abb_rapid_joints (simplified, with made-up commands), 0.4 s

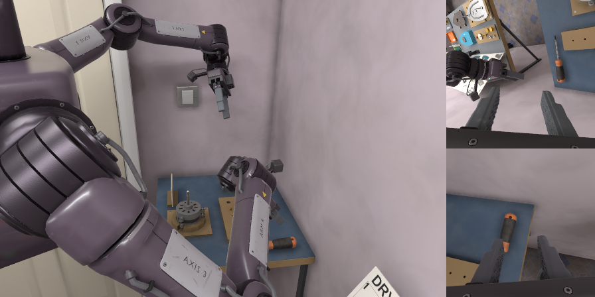R joints 33 25 -47 101 -47 -76 -72, 573 -78 191, 63 -6 -77, -20 -98 -9, 40. L joints 115 19 -145 45 -67 92 70, 598 195 402, -27 -64 -72, 64 44 -63, 50. Torso joints 921. Base. Camera 48 -554 707, 54 73 -42, 81 -59 1
T_ROB_R: MoveAbsJ [33.3,24.8,-46.7,100.8,-46.9,-76.5,-71.9], v10, fine, tool0;
T_ROB_R: g_MoveTo 40.5;
T_ROB_L: MoveAbsJ [114.7,19.0,-145.2,45.3,-67.1,92.2,70.3], v10, fine, tool0;
T_ROB_L: g_MoveTo 49.9;
Set_torso [921.3];
Set_base [0.0,0.0,0.0];

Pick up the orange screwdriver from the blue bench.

T_ROB_R: MoveAbsJ [39.2,10.0,-55.4,76.5,-36.9,-80.1,-68.5], v300, fine, tool0;
T_ROB_L: MoveAbsJ [115.1,19.7,-145.7,45.6,-60.5,94.3,79.3], v30, fine, tool0;
Set_base [0.0,-0.1,0.0];
